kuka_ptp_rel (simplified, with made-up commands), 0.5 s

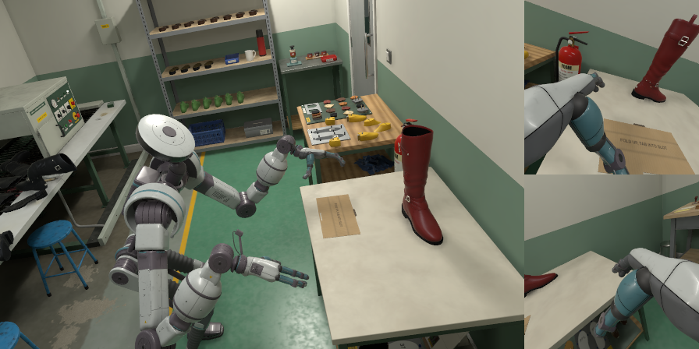R joints 30 42 31 139 40 -77 77, 622 -434 937, 62 46 -64, 66 -74 11, 119, tips 21 -14 152, 30 130 154, 6 130 155. L joints 66 18 6 115 40 -85 48, 813 223 936, 29 -70 -65, -94 -33 -7, 119, tips 21 45 130, 30 -160 130, 6 -160 132. Torso joints 282. Base. Camera 729 -1507 1954, -11 86 -49, 99 4 -16

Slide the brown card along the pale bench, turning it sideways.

L: PTP_REL {A1 1.86, A2 3.58, A3 -6.05, A4 -5.42, A5 11.50, A6 6.84, A7 -24.24}
